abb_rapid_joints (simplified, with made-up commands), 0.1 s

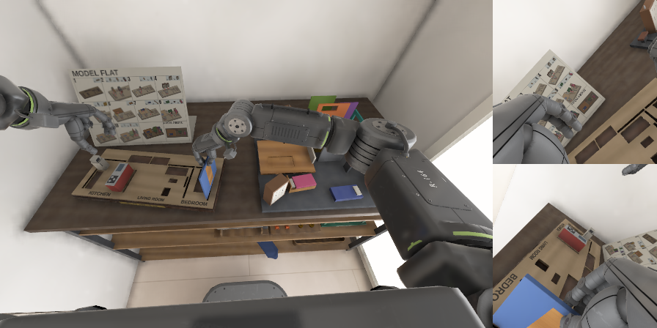R joints 77 19 -86 93 84 -49 -4, 479 102 146, -4 9 -100, 24 97 8, 0, tips 12 32 104, 20 44 105, 4 45 105, -9 36 47, -18 35 42. L joints 132 84 -115 127 83 -70 35, 442 310 293, -1 0 -100, -99 17 0, 48, tips 12 -9 104, 20 -69 106, 5 -70 105, -8 -34 56, -18 -32 50. Torso joints 702. Base. Camera 128 -2 585, 61 -4 -79, -6 -100 0
T_ROB_R: MoveAbsJ [77.1,18.9,-85.7,92.8,84.0,-49.5,-4.2], v10, fine, tool0;
T_ROB_R: g_MoveTo 0.0;
T_ROB_R: Set_thumb [12.2,31.8,103.6];
T_ROB_R: Set_index [20.1,44.0,105.4];
T_ROB_R: Set_middle [4.1,44.7,104.8];
T_ROB_R: Set_ring [-8.9,36.2,46.7];
T_ROB_R: Set_little [-18.4,35.4,42.2];
T_ROB_L: MoveAbsJ [131.9,84.5,-115.1,127.4,82.7,-69.9,35.2], v10, fine, tool0;
T_ROB_L: g_MoveTo 47.7;
T_ROB_L: Set_thumb [12.5,-9.2,104.5];
T_ROB_L: Set_index [20.2,-69.4,105.6];
T_ROB_L: Set_middle [5.1,-69.7,105.1];
T_ROB_L: Set_ring [-8.1,-33.9,55.6];
T_ROB_L: Set_little [-18.0,-32.3,50.0];
Set_torso [702.2];
Set_base [0.0,0.0,0.0];

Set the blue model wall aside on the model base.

T_ROB_R: MoveAbsJ [76.9,19.4,-86.8,94.8,80.0,-48.1,-2.0], v80, fine, tool0;
T_ROB_R: Set_thumb [17.2,60.9,88.6];
T_ROB_R: Set_index [15.5,28.1,97.3];
T_ROB_R: Set_middle [4.3,29.9,95.8];
T_ROB_R: Set_ring [-9.1,36.4,46.4];
T_ROB_R: Set_little [-18.1,35.4,42.2];
T_ROB_L: g_MoveTo 48.0;
T_ROB_L: Set_thumb [12.5,-9.1,104.5];
T_ROB_L: Set_index [19.5,-69.1,105.5];
T_ROB_L: Set_middle [4.9,-69.5,105.2];
T_ROB_L: Set_ring [-8.2,-33.9,55.7];
T_ROB_L: Set_little [-17.7,-32.4,49.3];
Set_base [-0.1,0.0,0.0];
